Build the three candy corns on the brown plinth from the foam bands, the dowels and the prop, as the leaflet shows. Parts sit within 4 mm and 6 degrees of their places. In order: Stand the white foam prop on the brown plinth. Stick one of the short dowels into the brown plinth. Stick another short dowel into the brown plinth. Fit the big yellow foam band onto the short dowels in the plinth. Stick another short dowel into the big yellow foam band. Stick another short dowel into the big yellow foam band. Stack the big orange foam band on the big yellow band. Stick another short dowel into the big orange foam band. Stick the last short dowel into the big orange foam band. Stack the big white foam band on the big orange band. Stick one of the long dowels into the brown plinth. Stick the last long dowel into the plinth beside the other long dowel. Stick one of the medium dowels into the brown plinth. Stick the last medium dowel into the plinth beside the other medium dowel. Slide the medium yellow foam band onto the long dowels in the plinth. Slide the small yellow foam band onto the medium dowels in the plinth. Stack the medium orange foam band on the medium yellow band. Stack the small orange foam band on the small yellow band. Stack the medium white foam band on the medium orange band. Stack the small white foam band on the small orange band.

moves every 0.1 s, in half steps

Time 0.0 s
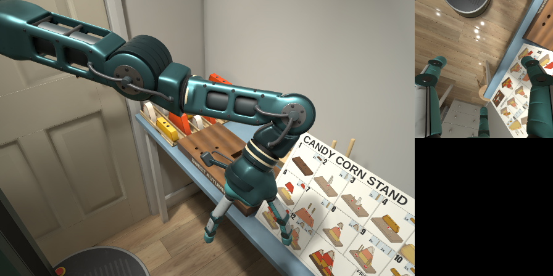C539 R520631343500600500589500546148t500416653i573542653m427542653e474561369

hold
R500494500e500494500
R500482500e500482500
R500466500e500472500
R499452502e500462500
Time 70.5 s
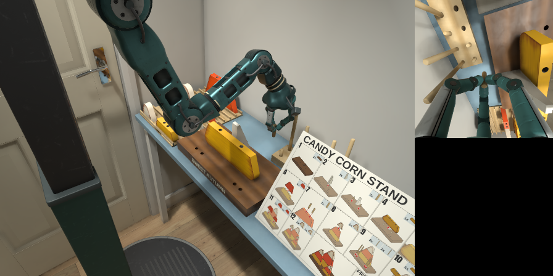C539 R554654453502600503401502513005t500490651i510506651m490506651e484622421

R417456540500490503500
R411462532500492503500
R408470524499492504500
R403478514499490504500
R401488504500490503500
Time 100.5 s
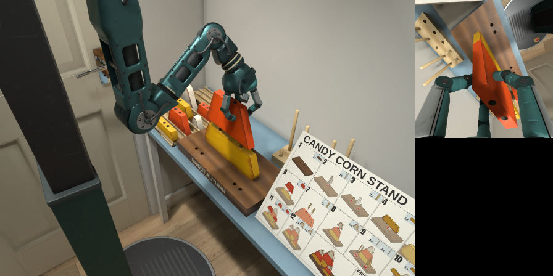C539 R525632439509599509409505542027t500481649i523514652m484509650e458608405

R512502508
R509504505
R503506503
R500506500
R499506499
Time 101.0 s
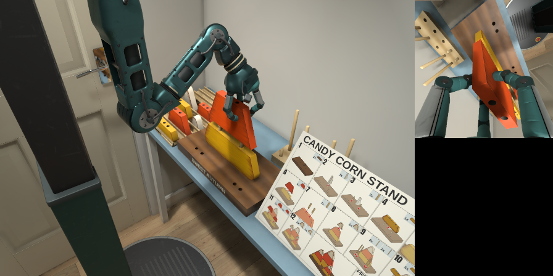C539 R527633440509599509409505542027t500481649i523514652m484509650e459608406

R499508499
R500512500
hold
hold
hold
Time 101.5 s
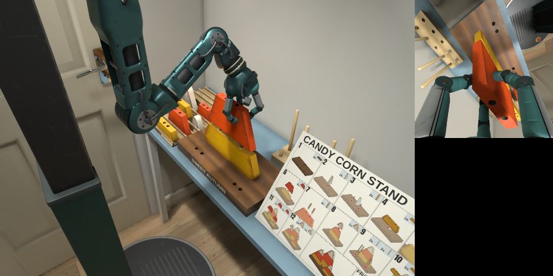C539 R527635440509599509409505542027t500481649i523514652m484509650e459608405

R500512500
R501524499501500501500
R500524497
R500518500
R500510500
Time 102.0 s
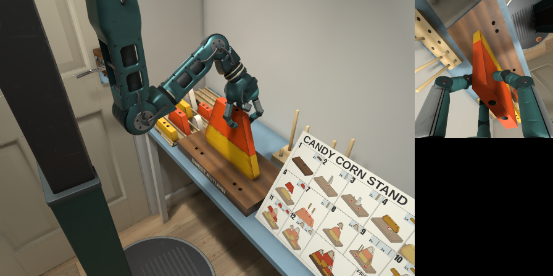C539 R527640440509599510409504541027t500481649i523514652m484509650e457608404

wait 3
Rt500504498i484491493m508495496
Rt500497501i492495497m500500499
Rt500490502i501500499m492505502
Rt500488503i504502500m489506503
Rt500489502i504502500m489507503
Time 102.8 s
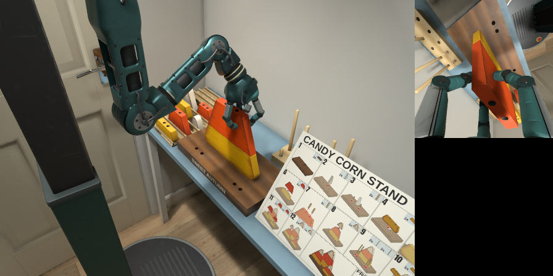C539 R527640440509599510409504542038t500472651i525514652m478513651e457608404

hold
R500492500t500499500m498501500
R499476499t500501500
R497460497
R499450499
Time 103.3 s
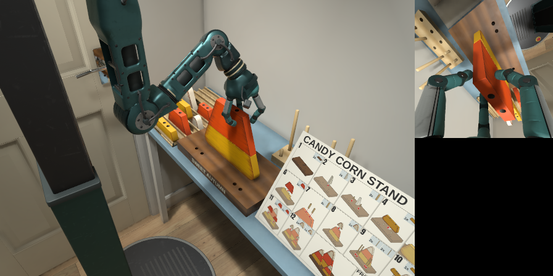C539 R526636439509599510409504542048t500468652i528516652m472516652e458608405

R500452500
R500460500
R500476500
hold
R500498500
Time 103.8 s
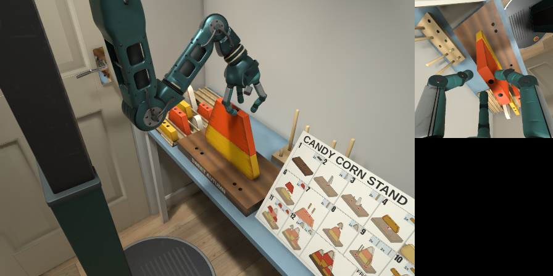C539 R527627439509599510409504542047t500468652i528516652m472516652e462608408

hold
hold
R520490502500496503500t500501500i498499500m502499500
R544482505499492504500t500505499i494496498m506496498
R568496511499488504500t500504500i497498500m503498500
R586518516499488504500t500503499i497498499m503498499
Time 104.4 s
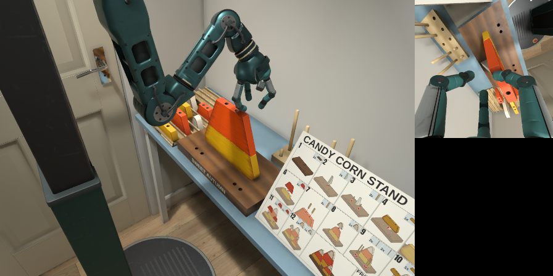C539 R535625441506599510407502536039t500472652i524514651m476514651e470607413

R589540519499488504500t500500501i501500501m499500501
R582556521499490501500t500503501i498499501m502499501
R574568517500492500500i498499501m502499501
R569576514501494499500t500505500i497498500m503498500
R563582509503494497500t500505500i496498500m504498500
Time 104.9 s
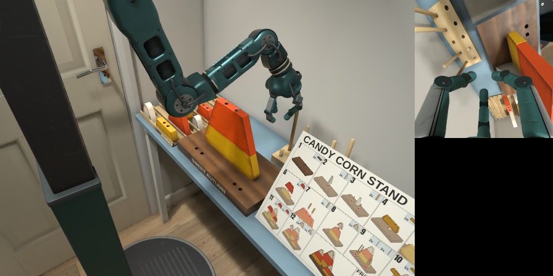C539 R557641445501600509404499528034t500475653i522513652m478513652e483604417

R561586502503496497500t500505500i496498500m504498500
R557588498504498496500i496498500m504498500
R551590492504498496500t500503499i497498499m503498499
R538592488506498497500t500507497i492495496m508495496
R525588490t500499500i499500500m501499500
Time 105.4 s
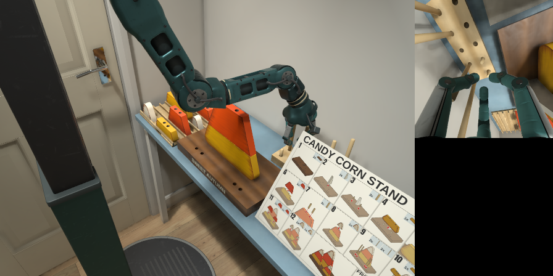C539 R571662445502599512403499525023t500481652i517510652m483510652e491600418

R513570495503500497500t500498501
R504548498
R499524499
R499508499
hold
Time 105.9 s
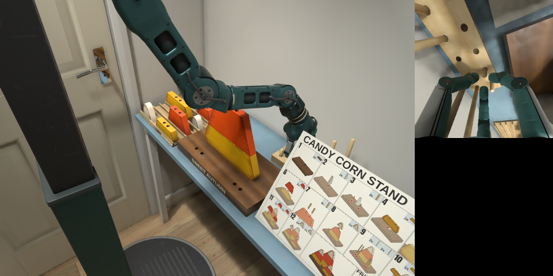C539 R573676443503599514403500525022t500481652i517510652m483510652e495599419

hold
hold
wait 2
R499518501
R499532501
R501532501
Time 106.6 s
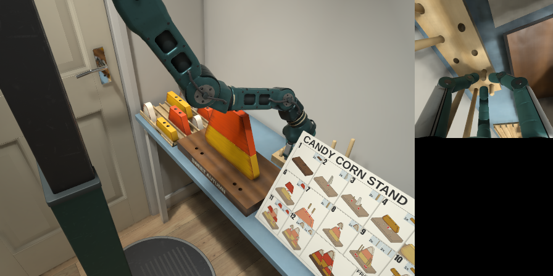C539 R573679444503599514403500525022t500481653i517510652m483510652e496598419

R503524500
R500514500
R500504500
hold
Rt500503500i498499500m502499500
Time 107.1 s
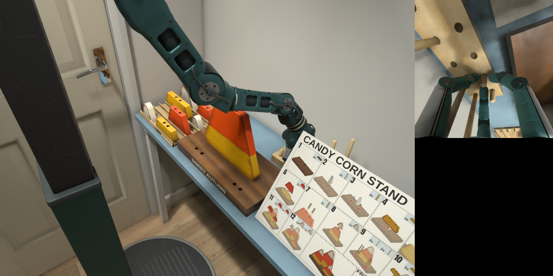C539 R573683444503599514403500525022t500481653i517510652m483510652e498597420

Rt500505500i497498500m503498500
R500500500499502501500t500505500i496498500m504498500
Rt500505500i496498500m504498500
Ri496498500m504498500
Rt500503498i496498498m504498498
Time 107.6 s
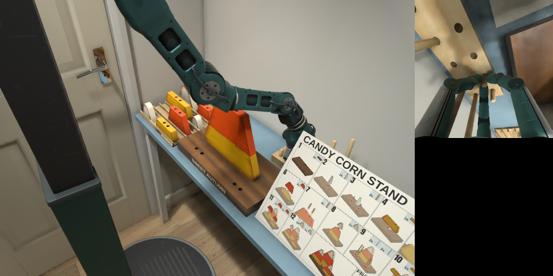C539 R573683444503599513403500526011t500487653i512507652m488507652e499597420

Rt500511494i486492492m514492492
Rt500518490i478487485m522487485
R500498500t500520488i475486482m525486482
R500484500t500521487i474485480m525485480
R500468500t500520488i475486481m525486481
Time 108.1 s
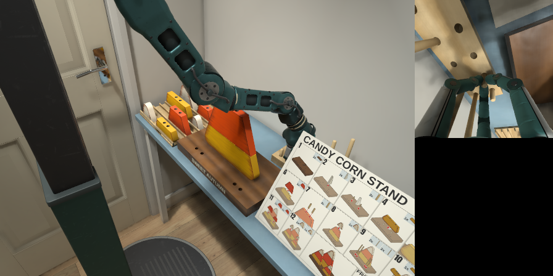C539 R573682444503599513403500526005t500490651i510506651m490506651e498597420

R500466500t500519489m524486482
R500470500i476486482
R500482500
hold
Rt500518489i477486483m523487483
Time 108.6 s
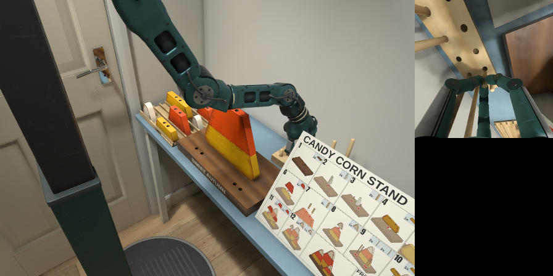C539 R573676444503599513403500526005t500490651i510506651m490506651e495599419

hold
R499496501
R490480505500498500500
R481462509500494500500t500517490m522487484
R465444517500490500500
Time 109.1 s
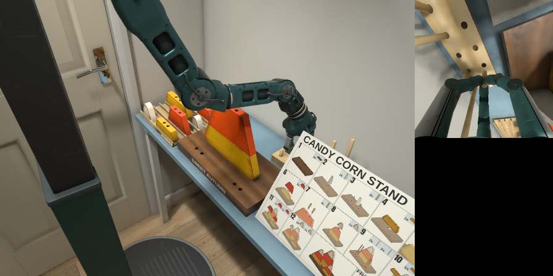C539 R571671445503599513403500524005t500490651i510506651m490506651e492600418

R454430523500486503500
R450422522500484503500
R450416519500482503500
R450416513497484503500
R448416509497484503500
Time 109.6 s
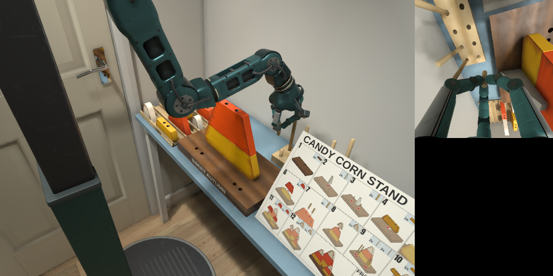C539 R558650450500599513400499510006t500490651i510506651m490506651e482604416

R444418505499484501500
R438422503499486501500
R429430503497488503500
R424436503496490502500
R419444502496490502500
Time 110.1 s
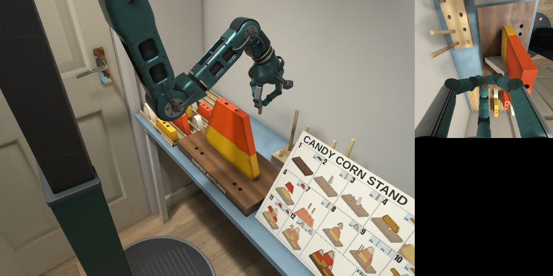C539 R540629451499599510400499497005t500490651i510506651m490506651e475606415

R415452504497490503500
R414462505497492503500
R418470504497494503500
R436484501497496503500
R458496502497498503500
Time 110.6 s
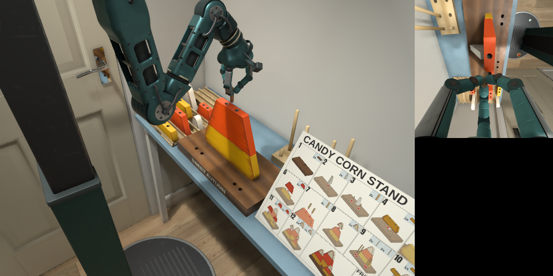C539 R518620451497600508400498490005t500490651i510506651m490506651e467607413

R480500504
hold
hold
hold
hold
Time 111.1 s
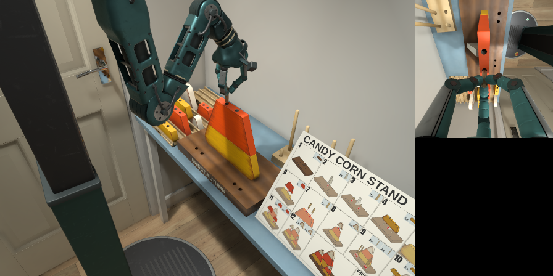C539 R516620452496600507401497490005t500490651i510506651m490506651e466607412

hold
hold
R500502500
R501504501
R501508501
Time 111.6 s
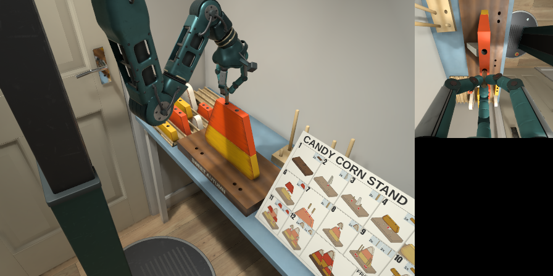C539 R516620452496600507401497490005t500490651i510506651m490506651e466607412

R500510500
R499512499
R499512499
R500508500
hold
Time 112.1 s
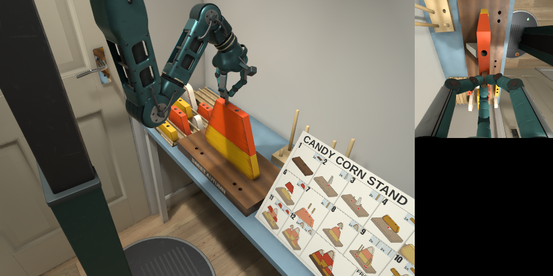C539 R516623452496600507401497490005t500490651i510506651m490506651e464607411

hold
R500512500
R499524499501500499500
R499524499
R500516500
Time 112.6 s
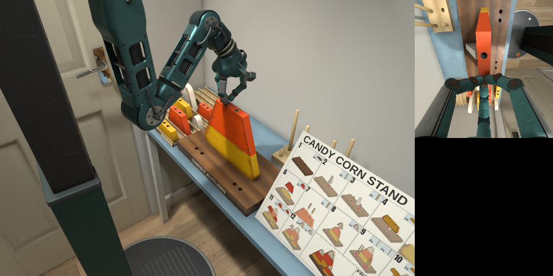C539 R516627452497600508401498490005t500490651i510506651m490506651e462608408

R500510500
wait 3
Rt500513493i482490488m518491489
Rt500504498i494496497m506497497
Rt500499500i501500500m499500500
Rt500499500
Rt500498500i501501500m499501500
Rt500498500i502501500m498501500
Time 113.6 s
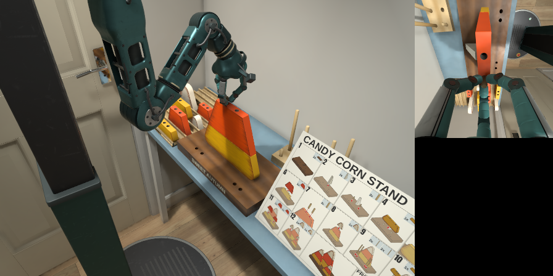C539 R516628452497600508401498490010t500488652i512507652m488507652e461608408

R500500500t500497500i502501500m498501500
hold
Rt500497500i502501500m498501500
Rt500497500
R500496500t500497501i502501501m498501501
R500484500
R500472500
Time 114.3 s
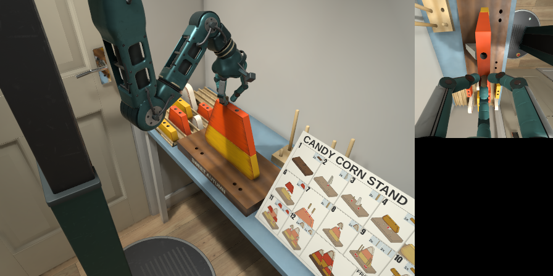C539 R516627452497600508401498490019t500482652i516509652m485509652e462608408

R500470500
R500474500
R500484500
hold
hold
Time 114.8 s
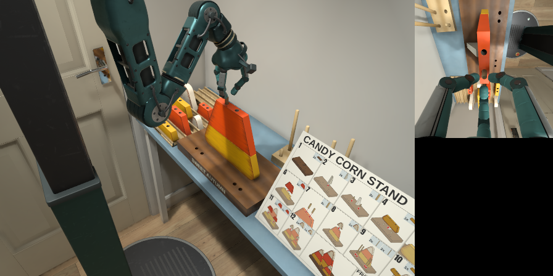C539 R516621452497600508401498490020t500481653i516509652m484509652e465607411

hold
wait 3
R524504500500502500500
R550512499501506499500
R571528500501510499500
R584542501501512499500t500499500i501500500m499501500
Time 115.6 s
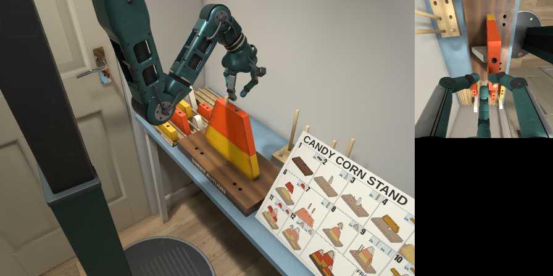C539 R523623452497600508400498493020t500481653i516509652m484509652e468607413

R588554499501514499500
R586562501503514497500
R578570501503514494500
R569578501503516494500
R559586500503520494500
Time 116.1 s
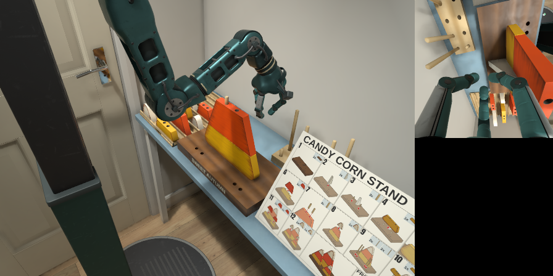C539 R547642452500599510400499508022t500481653i516510653m483510652e476605415

R551592503503524494500
R545592504503530497500
R544586505504534498500
R545582504504534498500
R543574504501532499500
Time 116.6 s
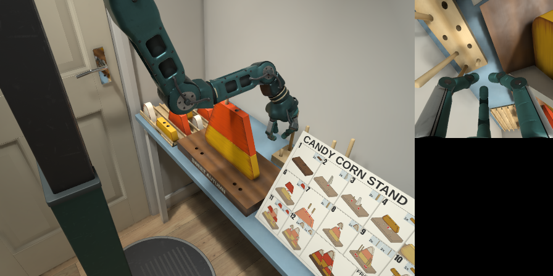C539 R559664453504599512405500532022t500481653i516510653m483510652e484603420

R530560503501522499500
R516544501501510499500
R504522498
R500506500
hold
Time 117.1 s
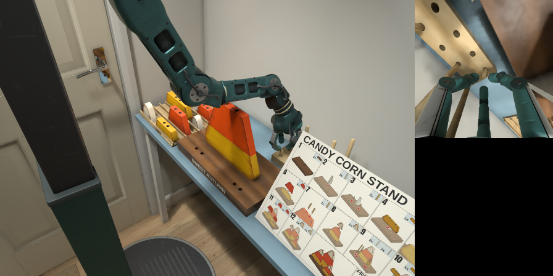C539 R565676453506599513410500544022t500481653i517510653m483510652e491600423

hold
hold
hold
hold
R499516501499502499500
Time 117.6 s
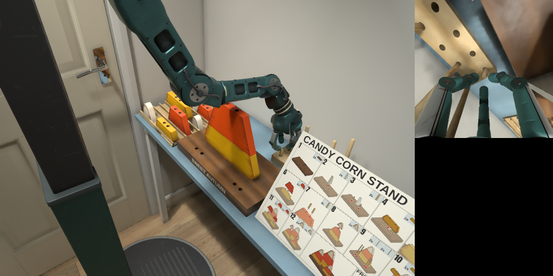C539 R565676453506599512410500544022t500481653i517510653m483510652e491600423

R499532501
R500532503499500499500
R500526500
R500514500499500499500
hold
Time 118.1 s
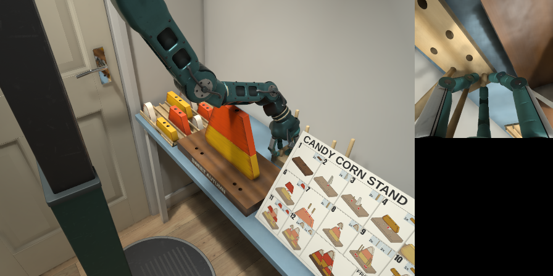C539 R565683454507599511411502545022t500481653i517510653m483510652e493598425

hold
Rt500503500i497499500m502499500
Rt500505500i496497500m504498500
Rt500505500m504498500
Rt500505500i495497500m504497500
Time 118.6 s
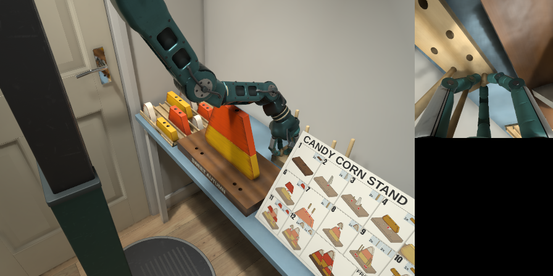C539 R565683454508599511411502545014t500485653i513508653m486508653e493598425

Rt500504499i495497498m505497498
Rt500513493i483490490m517490490
R500498500t500521487i474485480m526485481
R500484500t500520488i476486482m524486482
R500468500t500518490i478487484m522487484
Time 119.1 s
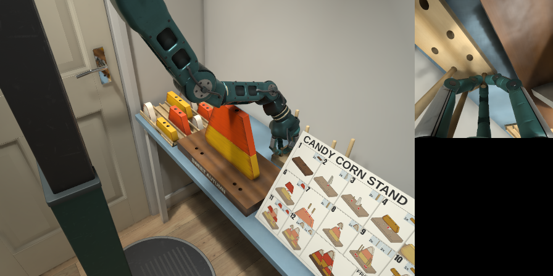C539 R565682453508599511411502545006t500489651i509505651m490506651e492599425

R499464501
R499470501
R500484500
hold
Rt500517490i479488485m521487485
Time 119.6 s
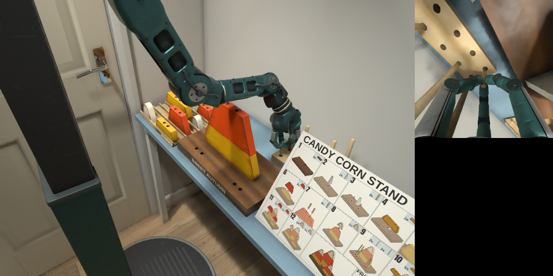C539 R565676454508599511411502545006t500489651i509505651m490506651e490600424

hold
R500496500
R493478499
R484458496500496503500
R471436493500492503500
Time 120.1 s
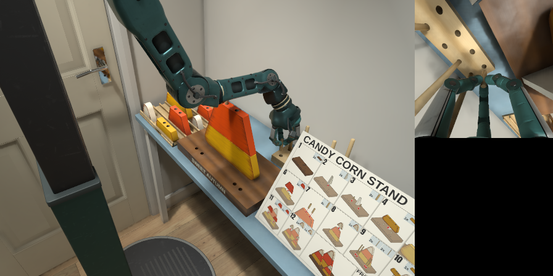C539 R563671453507599511410501544006t500489651i509505651m490506651e487601422

R464418492500488503500
R463410490500486503500
R466406490500484503500
R464406489500484503500
R460408488500486503500
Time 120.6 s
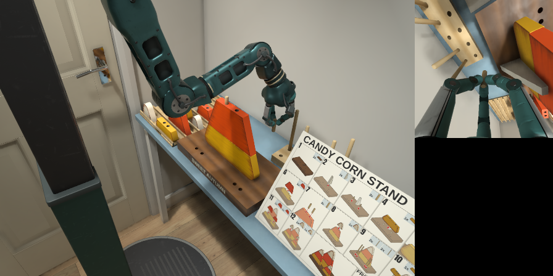C539 R554647451504599512405500532006t500489651i509505651m490506651e479605417

R451412485499488501500
R443420483499488501500
R431428480500490500500
R424436479499494501500
R421448479499496501500
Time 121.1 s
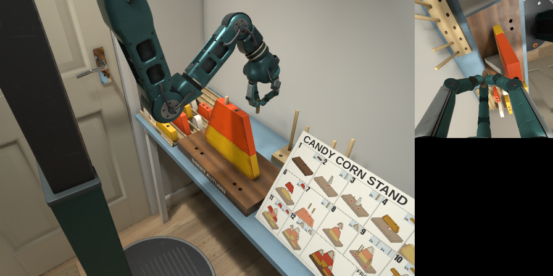C539 R539627446504599512403501523006t500489651i509505651m490506651e472606414

R424462479500496503500
R438478484
R458492489
R480498495
hold
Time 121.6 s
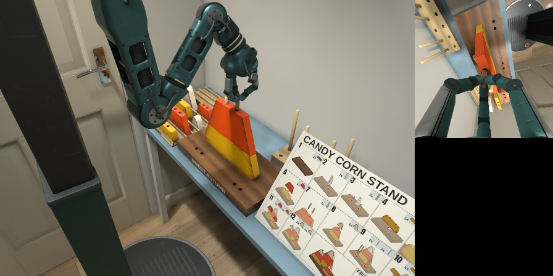C539 R523620442503599512402500521006t500489651i509505651m490506651e465607410

hold
hold
R500500500
hold
hold
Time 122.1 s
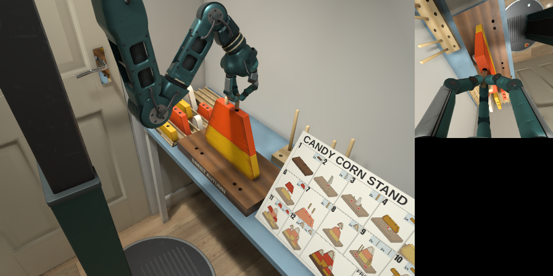C539 R523620442502599512402499521006t500489651i509505651m490506651e465607410

hold
R500502500
R499506501i480487486m521487485
R497508500
R499510499
R500512500
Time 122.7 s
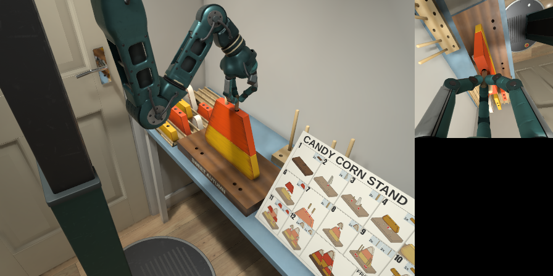C539 R522621442502599512402499521006t500489651i509505651m490506651e464607409

R500512500
R500508500
Ri480487486m520487485
Ri480487486m520487485
Ri480487486m520487485
R500502500i480487486m521487485
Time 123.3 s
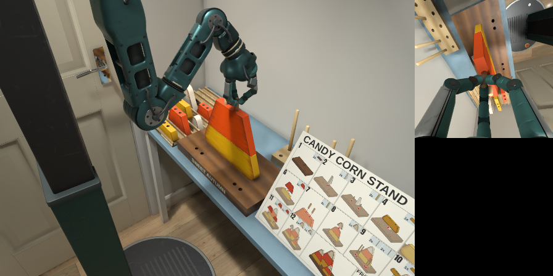C539 R522623442502599512402500521006t500489651i509505651m490506651e463607408

R500512500i480487486m521487485
R500522500i480487486m521487485
R499522499i480487486m520487485
R500518500501500499500i480487486m520487485
R500510500i480487486m520487485
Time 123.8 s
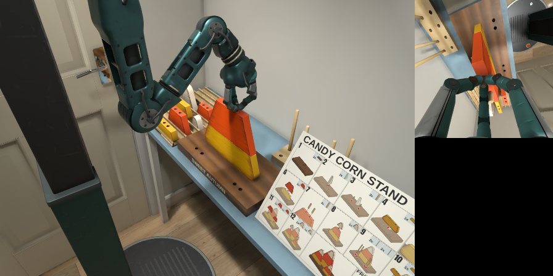C539 R523628442503599512402500521006t500489651i509505651m490506651e460608406

Ri480487486m520487485
Ri480487486m521486485
Ri480487486m521486485
Rt500513493i484490490m516489490
Rt500505498i494496497m506496497
Rt500499500i501500500m499500500
Rt500499500
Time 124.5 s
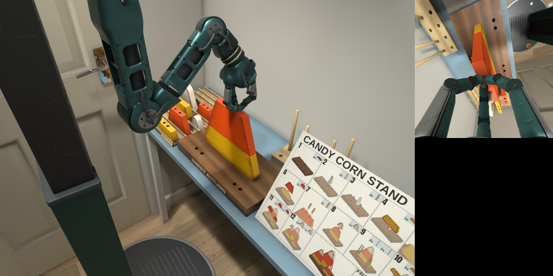C539 R522628442503599512402500521009t500487652i511506652m488507652e460608406

Rt500498499i501501499m499501499
Rt500498499i502501499m499501499
Rt500497500i503502500m498501500
Rm498501500
R500498500i503501501
R500484500t500498501m498501501
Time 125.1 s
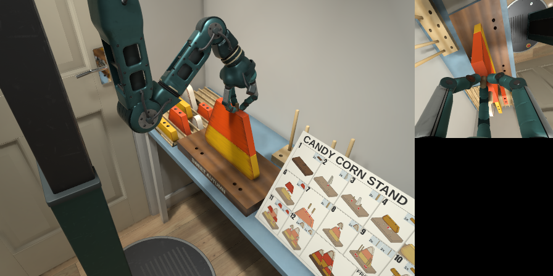C539 R522628442503599512402500521016t500484652i514508652m486508651e460608406

R500470500i502501501
R500468500m498501501
R501474501t500499500
R500486500
hold
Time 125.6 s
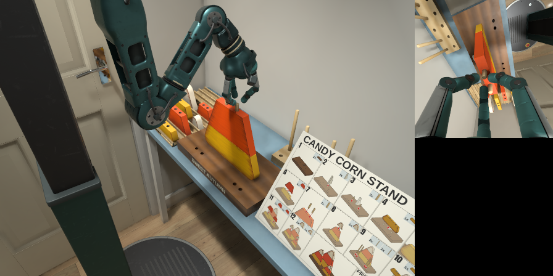C539 R522621442503599512402500521020t500482652i516509652m484509652e464607409

hold
hold
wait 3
R488494519501498501500t500499500i502501500m499501500
R476488541504494501500t500497500i503502500m497501500
R466490561506488503500t500497500
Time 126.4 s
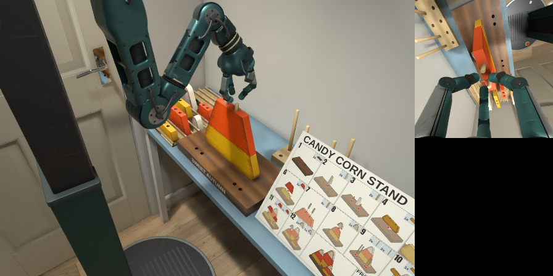C539 R520620446502599514402499519022t500481652i517510652m483510652e464607410

R455494576509484505500t500497500i502501500m498501500
R451500586512482505500t500497500i503502500m497502500
R453506587514478505500t500497500
R456514587519474506500t500496500i504502500m496502500
R458522587522472509500
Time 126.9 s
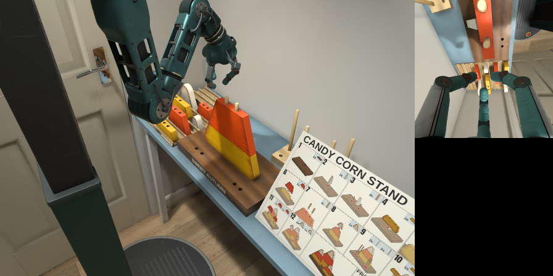C539 R507621469494597524400494500032t500476652i521512652m479512652e465607414

R464532586523472510500t500496500i504502500m496502500
R470538586524470509500
R473542586523470508500t500496500i503502500m497502500
R473544586523472508500
R473544586521476506500t500496500i504502500m496502500
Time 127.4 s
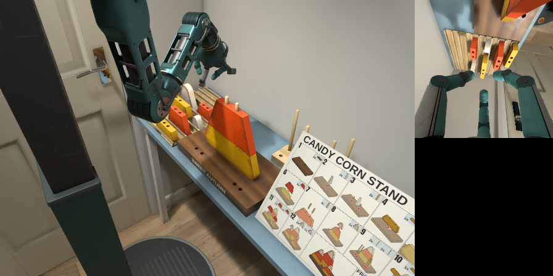C539 R498631493477589539405489471042t500470652i525515652m475515652e464607414

R471540588519478506500t500498500
R471538588517478505500t500496500i504502500m496502500
R470536589516480504500
R467532589513482504500
R466530591511484502500
